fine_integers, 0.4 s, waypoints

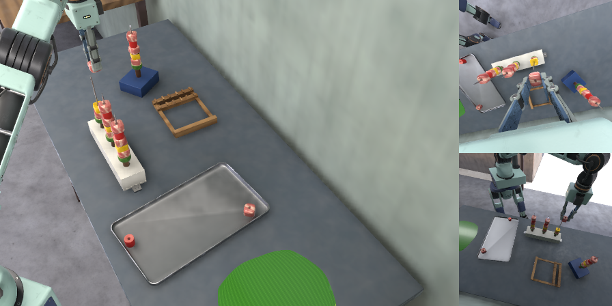R 682 132 288, 0 -1 -100, 64 77 -1, 28. Base. Camera -187 -550 1042, 65 22 -73, 33 -95 1
68236,13194,28808,-10720,-29524,153,2804,0,0,0

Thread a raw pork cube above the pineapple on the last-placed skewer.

66827,14230,27558,-10595,-29553,32,2432,13,19,-1
